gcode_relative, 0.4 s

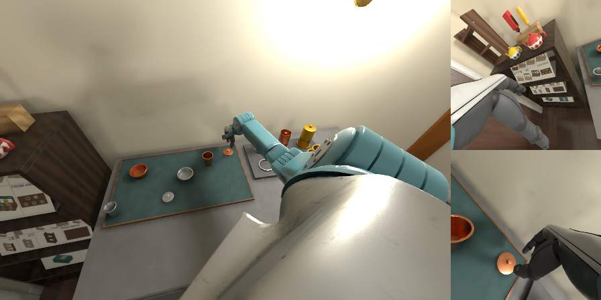R 472 -592 880, 0 0 -100, 86 -51 0, 17, tips 15 24 125, 15 70 126, 6 43 74. L 516 257 1170, 0 0 -100, -100 0 0, 96, tips 15 12 123, 21 -106 124, 4 -106 125. Base. Head -52 45. Camera 84 -64 1486, 44 -55 -71, -79 -62 0

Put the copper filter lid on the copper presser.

T1 G91 G1 X3.6 Y3.9 Z-15.8 A0.1 B0.3 C0.7 S17.6
